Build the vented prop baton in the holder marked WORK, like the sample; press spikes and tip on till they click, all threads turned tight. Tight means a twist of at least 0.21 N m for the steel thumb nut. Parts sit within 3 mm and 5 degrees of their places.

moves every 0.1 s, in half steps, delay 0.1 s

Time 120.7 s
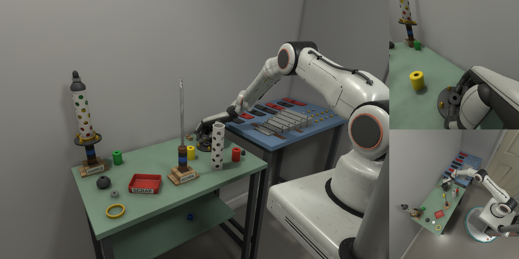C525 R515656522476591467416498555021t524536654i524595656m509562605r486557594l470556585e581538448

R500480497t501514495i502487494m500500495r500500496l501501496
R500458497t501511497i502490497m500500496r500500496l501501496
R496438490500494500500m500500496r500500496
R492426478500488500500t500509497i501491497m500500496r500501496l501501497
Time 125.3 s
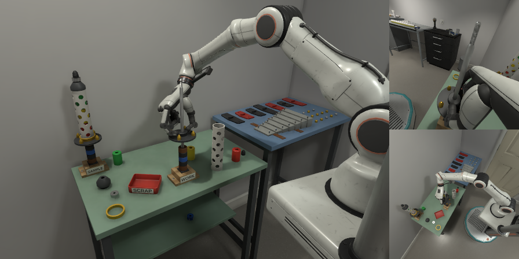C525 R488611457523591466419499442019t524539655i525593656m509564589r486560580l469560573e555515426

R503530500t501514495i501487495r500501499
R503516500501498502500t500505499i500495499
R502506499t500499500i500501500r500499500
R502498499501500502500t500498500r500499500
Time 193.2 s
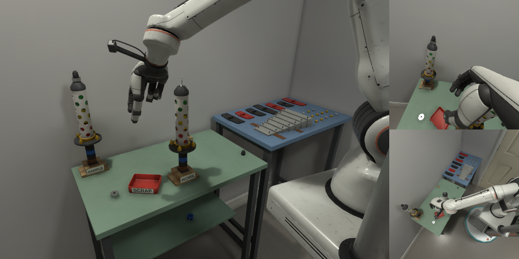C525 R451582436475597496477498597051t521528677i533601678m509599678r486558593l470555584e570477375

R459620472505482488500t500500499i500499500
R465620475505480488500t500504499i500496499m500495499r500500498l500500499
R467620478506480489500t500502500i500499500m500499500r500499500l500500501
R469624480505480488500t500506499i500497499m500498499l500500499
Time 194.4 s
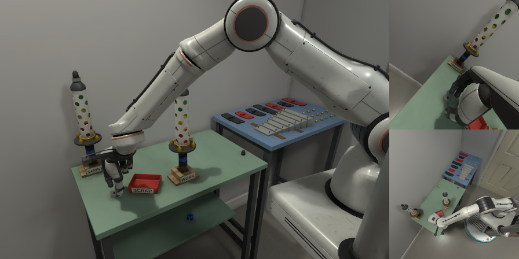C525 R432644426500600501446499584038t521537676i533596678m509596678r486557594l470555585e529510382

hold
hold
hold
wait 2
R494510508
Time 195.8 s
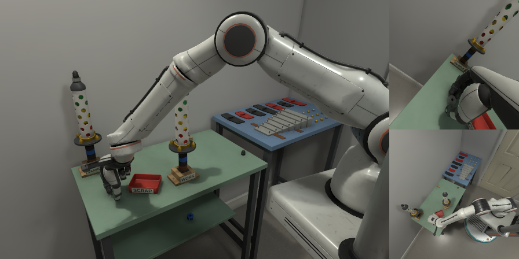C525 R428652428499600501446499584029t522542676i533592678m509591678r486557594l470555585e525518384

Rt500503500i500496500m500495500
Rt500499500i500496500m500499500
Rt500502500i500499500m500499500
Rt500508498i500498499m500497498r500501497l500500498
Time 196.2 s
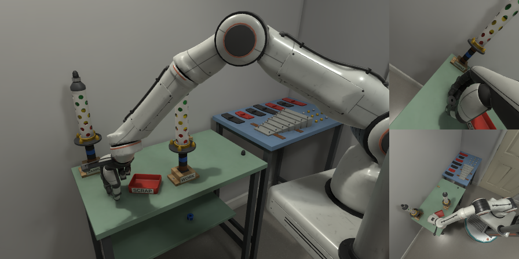C525 R428652428499600501446499584023t522543677i533588678m509587678r486557594l470555585e525518384

Rt501514496i499496498m500494497r500500496l501500496
Rt501510497i499496499m500495498r500500496l501501496
Rt501510498i499495499r500500496l501501496
Rm500495499r500500496l501501496
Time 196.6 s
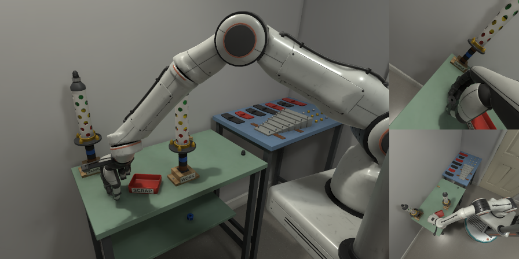C525 R428652428499600501446499584021t522545676i533588678m509586677r486557590l470556581e525518384

R501494502t500510498i499494498m500494498r500501496
R503478500r500501496l500501497
R503458500500498500500t500511497r500501496l500501497
R505442503499494498500t500512497r500501496l500501497
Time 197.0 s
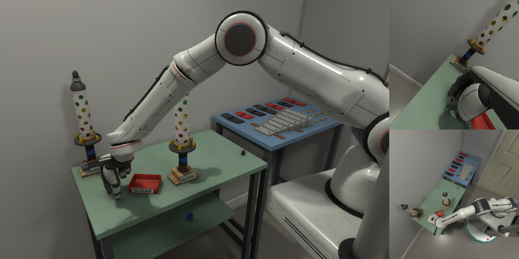C525 R428651429499600501446499584021t522545677i533588678m509586678r486558586l470557577e526517384

R511432506499488498500t501513496i499494498r499501496l500501497
R520422514497480497500t501514496i499493498m499493497l500501497
R528412520496472495500r499502498l500501498
R528414520495472494500
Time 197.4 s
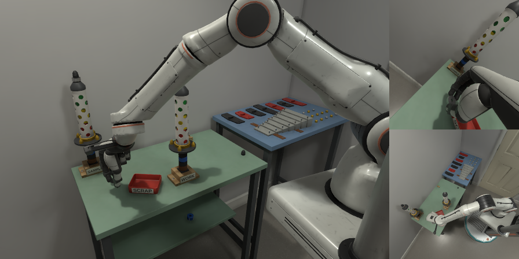C525 R430637430500600500438500579020t522545676i533588678m509586678r486558581l469559573e532507385

R527422519493474495500r500502499
R524426519493474495500
R526428517493474495500
R527426516495474497500
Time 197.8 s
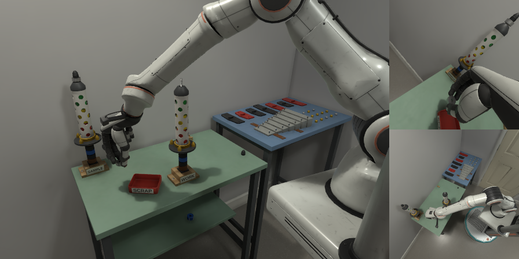C525 R436620434504600497424505564020t522545676i533588678m508585678r486560580l469559572e543497387

R529424517495474497500
R532422515495472497500
R534418515495468497500
R540412513493466498500
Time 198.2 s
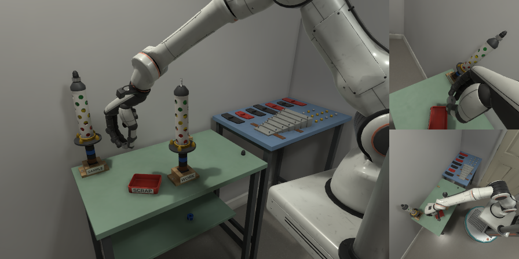C525 R442604438507600496412508548020t522545676i533588678m508585678r486560580l469559572e552490389

R547406512492462499500
R555400508492458499500
R563396511492452499500
R570396513493448501500
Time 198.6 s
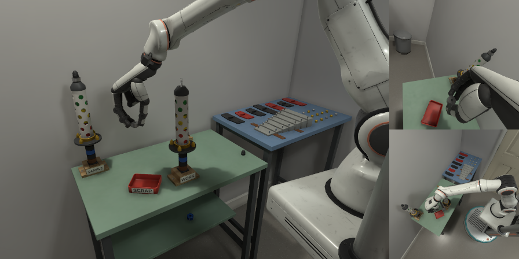C525 R452585441509599494403510521020t522545676i533588678m508585678r486560580l469559572e562484389

R579398524493444504500
R586402531495440507500
R589410541497438508500
R591420546498438507500
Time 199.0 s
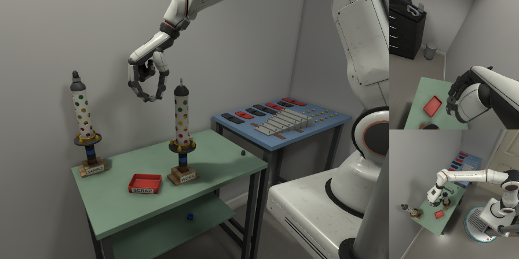C525 R467564446507600496402506480020t522545676i533588678m508585678r486560580l469559572e570481392

R585434548498444507500
R575448543498450504500
R557468532498460501500
R534492518498474501500
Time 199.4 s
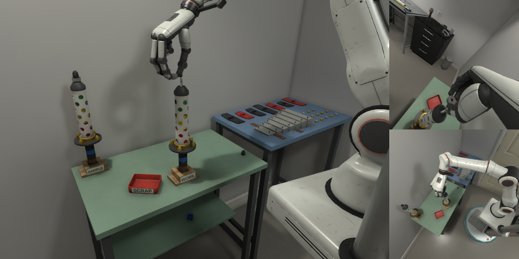C525 R484549456500600500419500442020t522545676i533588678m508585678r486560580l469559572e573483399

R519504507497486500500
hold
Rt500514496m500494498
R502500499500500497500
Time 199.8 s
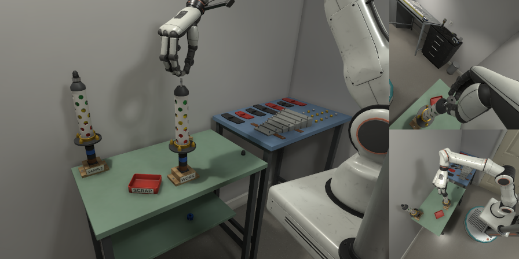C525 R489549458498600499427498432020t522545676i533588678m508585678r486560580l469559572e572485402

hold
hold
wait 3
R506498498
hold
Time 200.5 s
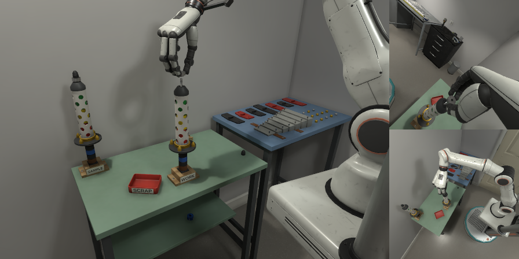C525 R489549458499600499427499432020t521545676i533588678m509586678r486560580l469559572e572485403

hold
R502496499
hold
hold
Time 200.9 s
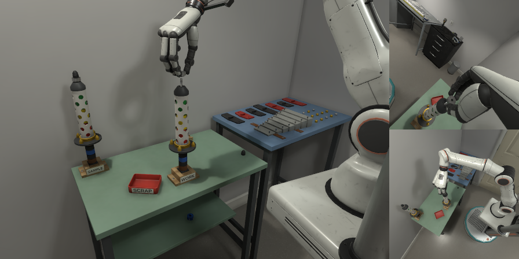C525 R489549458499600499427499432020t521545676i533588678m509586678r486560580l469559572e572485403

hold
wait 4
R502508499500500503500
R500516497501500504500
R502522499
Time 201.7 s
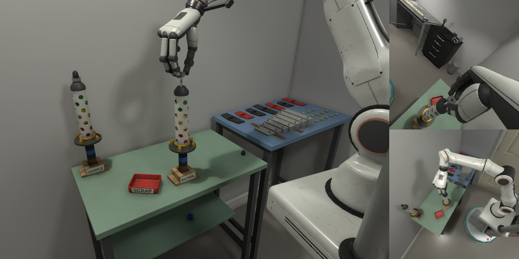C525 R488550458498600499427498432020t521545676i533588678m509586678r486560580l469559572e572485403

R503522497
R503524500
R503520500
R504512499
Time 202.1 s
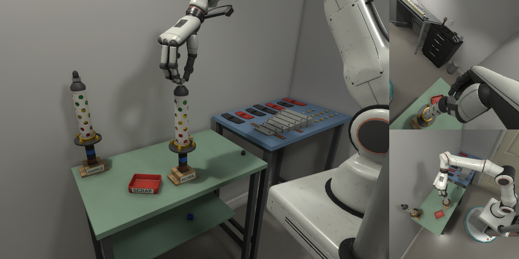C525 R488556458498600499427498432020t521545676i533588678m509586678r486560580l469559572e572485402

hold
hold
hold
R500500497500538500500t501520494i499489497m500490496
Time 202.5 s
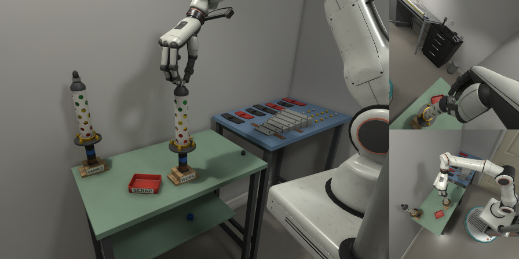C525 R488556458497600499427498432020t522545676i533588678m509586678r486560580l469559572e572485402

R500500497499574498500t501523492i498488496m500489495
R503500495502586499500t502524492i498487496m500488495
R503500497503584500500i498488496
R503500497501580502500
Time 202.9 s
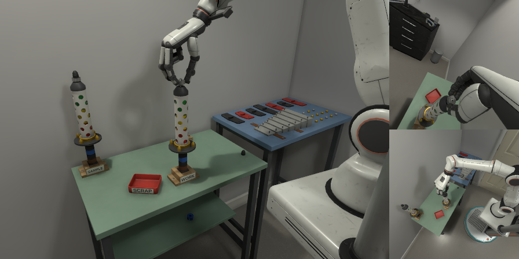C525 R488556458499600499403499476019t521546676i534587678m509585678r486560580l469559572e580478392

R503500497503572503500
R502500496504566502500
R502500496504558502500
R502500496503552500500
